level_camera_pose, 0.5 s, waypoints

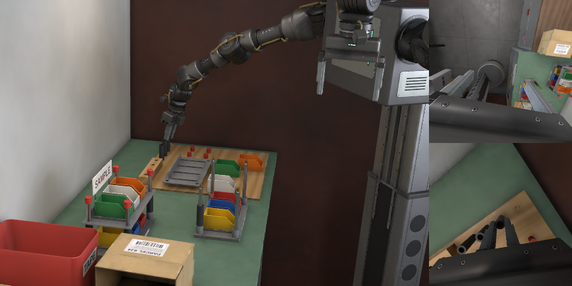R -158 763 2279, -23 96 15, 52 -1 85, 18. L 307 294 1239, 0 100 0, -95 0 32, 110. Base. Camera 840, 1 33 95, 100 -4 0
R460691820477596515552499585018 L577573560500600500405500532110 B500500500

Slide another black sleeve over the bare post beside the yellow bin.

R462669811476596514547500588000
